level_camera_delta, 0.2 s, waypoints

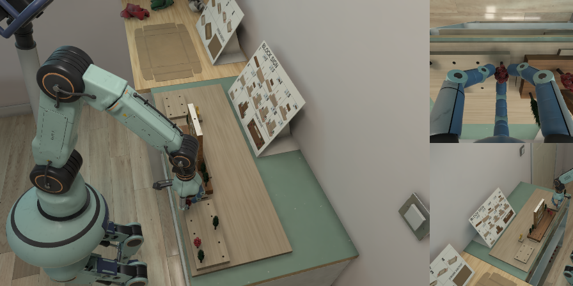R -69 950 592, 0 100 0, 27 0 96, 22, tips 0 -19 147, 17 10 147, -16 9 147. Base. Camera 1033, 2 74 67, 100 -2 0

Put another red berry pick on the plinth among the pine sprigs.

R500500500500500500481t500519490i476486484m524486484
